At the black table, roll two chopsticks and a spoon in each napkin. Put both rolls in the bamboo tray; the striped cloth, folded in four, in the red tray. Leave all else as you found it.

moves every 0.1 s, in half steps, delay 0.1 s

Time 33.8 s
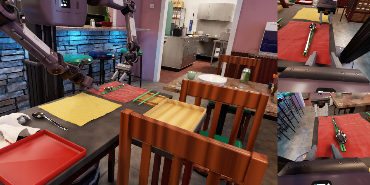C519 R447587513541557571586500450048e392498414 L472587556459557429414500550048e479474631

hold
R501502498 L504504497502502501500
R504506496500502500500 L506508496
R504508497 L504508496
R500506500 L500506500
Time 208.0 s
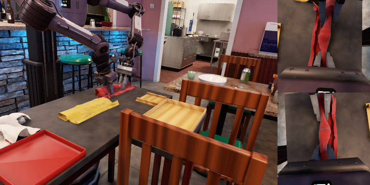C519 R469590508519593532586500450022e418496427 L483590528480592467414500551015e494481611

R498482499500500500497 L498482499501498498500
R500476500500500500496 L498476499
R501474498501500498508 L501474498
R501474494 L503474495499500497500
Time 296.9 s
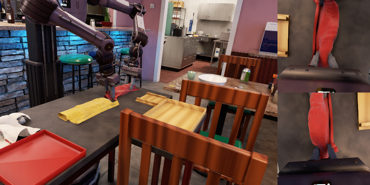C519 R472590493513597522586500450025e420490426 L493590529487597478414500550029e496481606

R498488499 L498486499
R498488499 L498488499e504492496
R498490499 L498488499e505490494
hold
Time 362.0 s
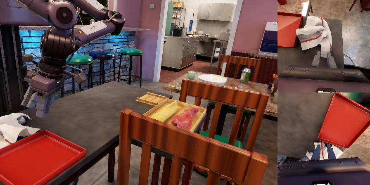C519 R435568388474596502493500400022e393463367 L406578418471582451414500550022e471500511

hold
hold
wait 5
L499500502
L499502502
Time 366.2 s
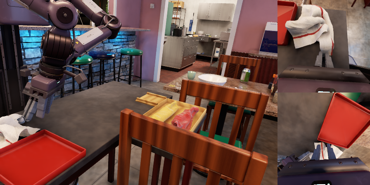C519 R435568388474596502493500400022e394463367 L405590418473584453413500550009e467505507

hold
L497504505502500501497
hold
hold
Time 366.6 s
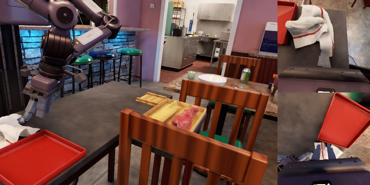C519 R435568388474596502493500400022e394463367 L405590418473584453413500550000e467505508

L498506504
hold
hold
hold
hold
L498504504
hold
L498506504
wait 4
L500504504
L501504507
L501504512
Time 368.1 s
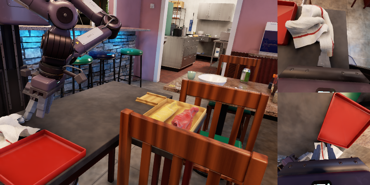C519 R435568388474596502493500400022e394463367 L405590418473584453413500550000e467505508

L504504515
L507504517
L509504518
L506504519
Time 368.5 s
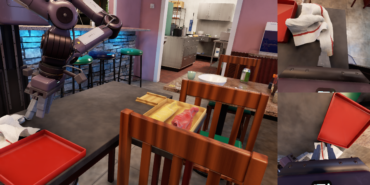C519 R435568388474596502493500400022e393463367 L406590420472584453413500550000e467505510

L506506519
L507504517
L506504519
L506506519
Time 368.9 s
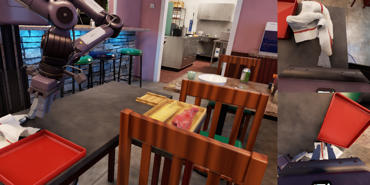C519 R435568388474596502493500400022e393463367 L407590423472584453413500550000e468504512

L506506519
L508506520
L507506517
L507506517
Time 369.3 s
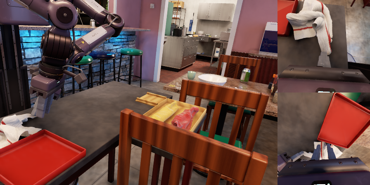C519 R435568388474596502493500400022e394463367 L408590426472584452413500550000e470503516

L505506513
L502504510
hold
L502504505
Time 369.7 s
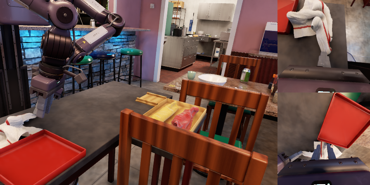C519 R435568388474596502493500400022e394463367 L409590428472584453413500550000e470503517

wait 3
L500502504501500498500
L500500504
L502494505504500497500
L502488505506500496500
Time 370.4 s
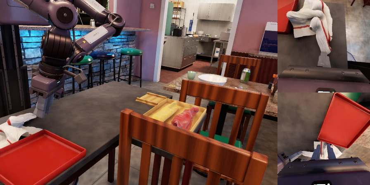C519 R435568388474596502493500400022e394463367 L409590428473584453414500550000e470502517

L500488504
L499492502503500499500
hold
hold
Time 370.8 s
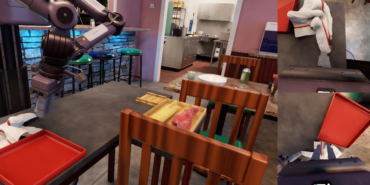C519 R435568388474596502493500400022e393463367 L410588429474586456414500550000e471501516

hold
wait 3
L496500503
hold
hold
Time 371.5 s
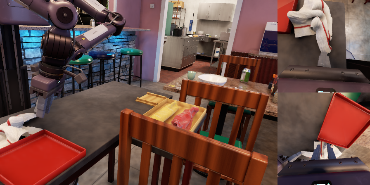C519 R435568388474596502493500400022e393463367 L409588429474586456414500550000e471501516

hold
L499498502500500500540
L499496502501500498540
L498494499501500498540
L496492498501500498540
L496490500501500498540
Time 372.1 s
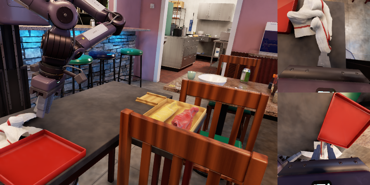C519 R435568388474596502493500400022e393463367 L409588429475586456414500550002e471501515

L495490502504500497532
L496490500
L496488500504500497500
L496488500505500498500
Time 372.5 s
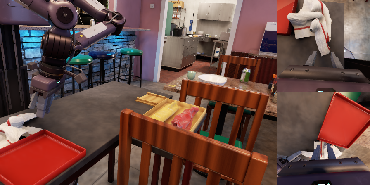C519 R435568388474596502493500400022e393463367 L408586428476588458414500550048e471500513

L494490499506500496500
L493494501506500496500
L493496501504500496500
L496498500504500497500
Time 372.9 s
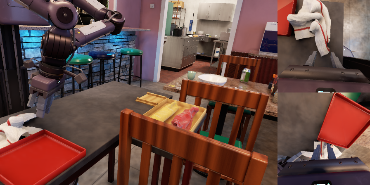C519 R435568388474596502493500400022e394463367 L407584428478590462414500550048e470500509

L497498501
L497498501
hold
hold
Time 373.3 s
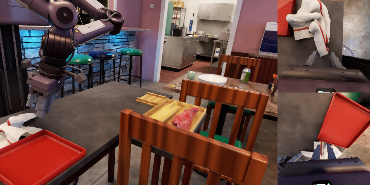C519 R435568388474596502493500400022e393463367 L407583428479591463414500550048e470499508

L499500502
L499504502
L499510502
L497514501
L498518499
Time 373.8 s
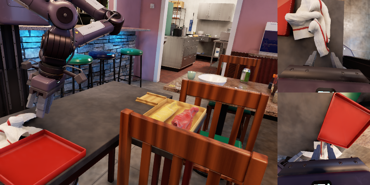C519 R435568388474596502493500400022e393463367 L407585428479591463414500550048e469500507

L500520500
L499518502
L497514501
L500510500
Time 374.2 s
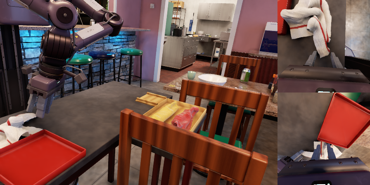C519 R435568388474596502493500400022e393463367 L407589427479591463414500550048e469502507

L500506500
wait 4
L499500502
L499502502
L498504504
hold
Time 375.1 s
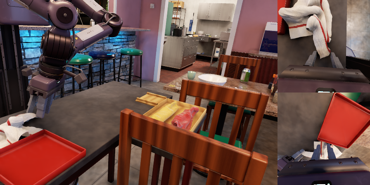C519 R435568388474596502493500400022e393463367 L407591427479591463414500550048e468502507

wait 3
L499504502500500500493
hold
L498502504
hold
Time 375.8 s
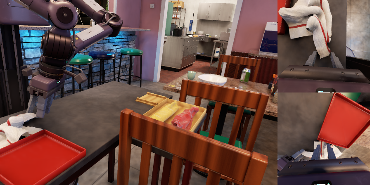C519 R435568388474596502493500400022e394463367 L407591427479590463414500550043e468502507

L499502502500500500493
hold
L499502502500500500493
hold
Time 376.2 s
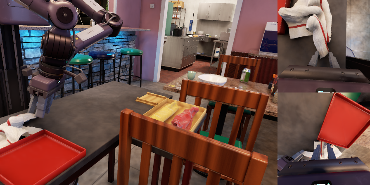C519 R435568388474596502493500400022e394463367 L407591427479590463414500550029e468502507

L499502502501500498493
hold
L500502500500500500493
hold
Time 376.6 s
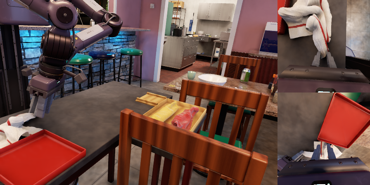C519 R435568388474596502493500400022e394463367 L406591427479591464414500550016e468502507

L502502501500500500495
hold
L499502502500500500497
hold
